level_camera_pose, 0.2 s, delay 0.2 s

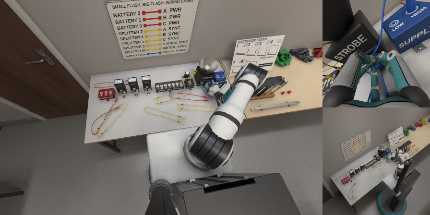R 412 932 691, -14 36 92, 5 93 -35, 8, tips 0 -7 139, 9 -3 140, 13 7 142, -13 7 142, -9 -3 141. Base. Camera 1741, 0 89 45, 100 0 0
R603733423486536592505593465008t500500500i500500500m500500500r500500500l500500500 B500500500

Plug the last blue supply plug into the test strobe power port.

R602733428486536592506593465015t500515488i473509477m476477472r524478473l528509475
